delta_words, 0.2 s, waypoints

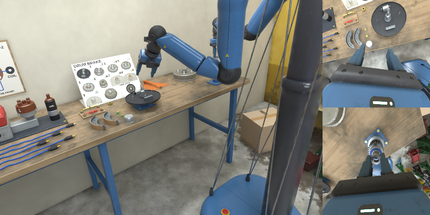R 375 366 1573, 0 100 0, 99 0 13, 26. L -103 293 1028, -35 82 45, 93 28 23, 62. Base. Camera 569, -3 43 90, 100 8 0

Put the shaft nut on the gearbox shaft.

R away 1 cw 1 close 26 L right 1 away 1 B500500500
